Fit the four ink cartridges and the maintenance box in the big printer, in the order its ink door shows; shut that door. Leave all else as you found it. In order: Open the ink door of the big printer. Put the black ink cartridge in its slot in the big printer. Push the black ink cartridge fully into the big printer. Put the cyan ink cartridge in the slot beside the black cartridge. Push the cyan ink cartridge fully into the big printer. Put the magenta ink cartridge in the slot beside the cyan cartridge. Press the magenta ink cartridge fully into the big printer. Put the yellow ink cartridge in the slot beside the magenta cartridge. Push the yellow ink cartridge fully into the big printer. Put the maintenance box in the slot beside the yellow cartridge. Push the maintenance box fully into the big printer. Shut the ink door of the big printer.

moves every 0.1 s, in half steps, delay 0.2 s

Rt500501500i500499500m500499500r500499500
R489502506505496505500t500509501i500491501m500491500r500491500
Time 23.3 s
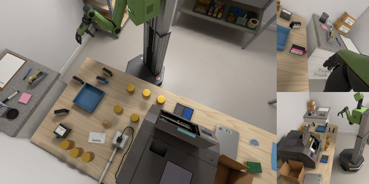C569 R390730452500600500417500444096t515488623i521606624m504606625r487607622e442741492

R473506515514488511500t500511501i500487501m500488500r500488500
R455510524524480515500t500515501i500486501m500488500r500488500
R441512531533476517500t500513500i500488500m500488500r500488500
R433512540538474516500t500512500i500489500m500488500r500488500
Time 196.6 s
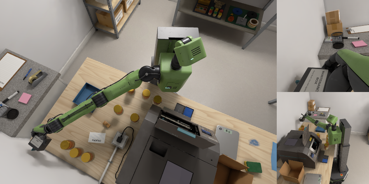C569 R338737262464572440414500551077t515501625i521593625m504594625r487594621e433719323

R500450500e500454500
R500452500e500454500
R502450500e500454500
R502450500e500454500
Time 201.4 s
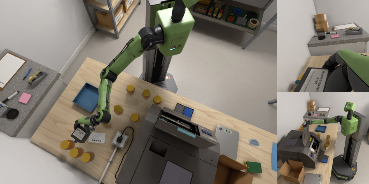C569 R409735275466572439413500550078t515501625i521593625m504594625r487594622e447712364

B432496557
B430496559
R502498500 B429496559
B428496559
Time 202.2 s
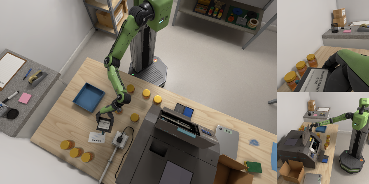C569 R446735292489572431401500516078t515501625i521593625m504594625r487594622e450712389

B425495561
B425495561
B426495560
B426495560
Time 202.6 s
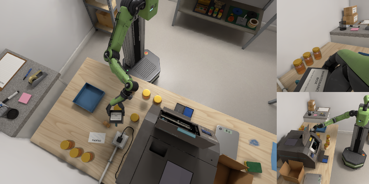C569 R462735306503572430400500497077t515501625i521593625m504594625r487594622e447712402

B428495559
B429496557
B431496555
B433496554
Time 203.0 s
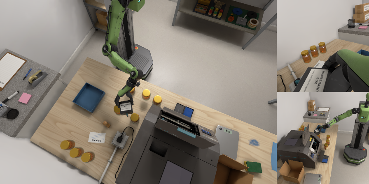C569 R476735323516572432402500478077t515501625i521593625m504594625r487594622e443712414

B435496552
B437497549
R500498500 B439497547
B442497545
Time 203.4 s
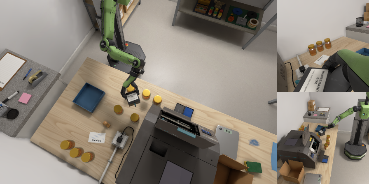C569 R485735340527572436408500462077t515501625i521593625m504594625r487594622e437712424

B446498542
B449498539
B452498537
B456499535
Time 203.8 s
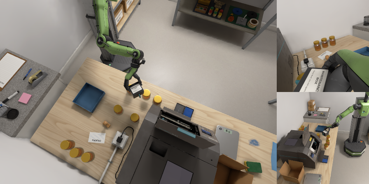C569 R489735354535572440414500449077t515501625i521593625m504594625r487594622e430712432

B460499530
R500498500 B464499528
B468499525
B472499521
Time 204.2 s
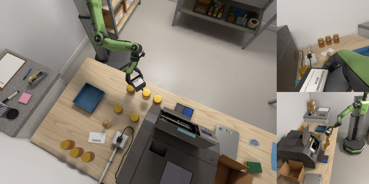C569 R492735366542572444420500441077t515501625i521593625m504594625r487594622e425712437

B476500517
R500498500 B480500513
B484500511
B489500509
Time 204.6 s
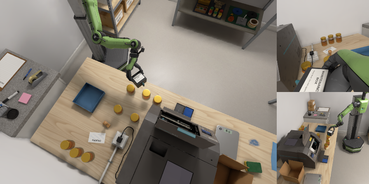C569 R492735372544572446423500436077t515501625i521593625m504594625r487594622e422712439

B494500506
B497500502
B491500491
B478501473
